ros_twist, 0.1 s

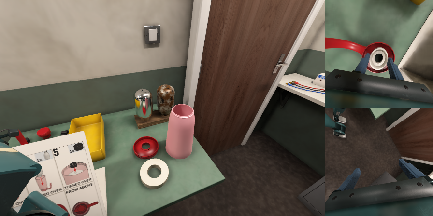R 415 -384 352, 28 23 -93, 87 34 35, 110. L 146 685 55, 11 -7 -99, -56 -83 0, 50. Base. Head 24 36. Camera 109 35 563, 74 33 -59, 40 -91 0

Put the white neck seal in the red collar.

right_twist: {linear: {x: 0.000, y: 0.000, z: 0.000}, angular: {x: 0.00, y: 0.00, z: 0.00}}
right_gripper: {position: 0.110}
left_twist: {linear: {x: 0.000, y: 0.001, z: 0.018}, angular: {x: 0.00, y: 0.00, z: 0.00}}
left_gripper: {position: 0.072}
cmd_vel: {linear: {x: 0.000, y: 0.000}, angular: {z: 0.00}}
head: {pan: 0.00, tilt: 0.00}
